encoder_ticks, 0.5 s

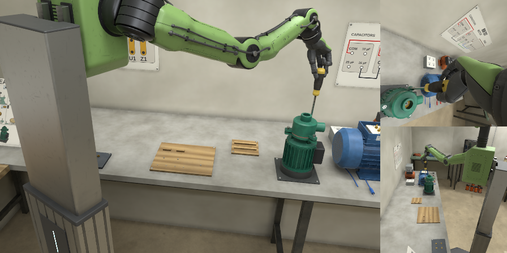R joints 61 23 49 -77 -16, 696 -446 385, -14 -32 -94, 98 -15 -10, 34, tips 14 22 124, 23 71 125, 6 71 125, -10 40 66. Torso joints 923. Base. Camera -530 -760 767, 72 52 -46, 60 -80 2
2736,2308,2605,1172,1871,34,14,22,124,23,71,125,6,71,125,-10,40,66,923,0,0,2048

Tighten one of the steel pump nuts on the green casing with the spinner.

2609,2304,2798,1224,1622,34,14,22,124,23,71,125,6,71,125,-10,41,65,924,0,0,2048
